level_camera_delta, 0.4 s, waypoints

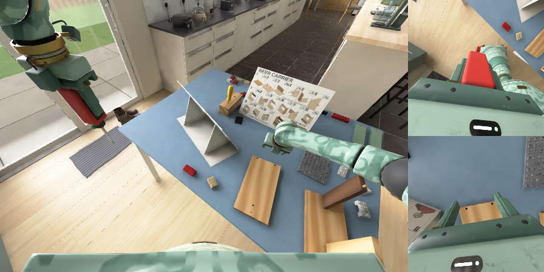R 335 608 429, 19 92 34, 89 -1 -46, 80. L -283 243 292, -2 100 1, 97 2 -23, 42. Base. Head 0 50. Camera 711, 0 77 64, 100 0 0

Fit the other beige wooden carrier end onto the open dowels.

R504542509505499498500 L500499500500500500490 B500500500
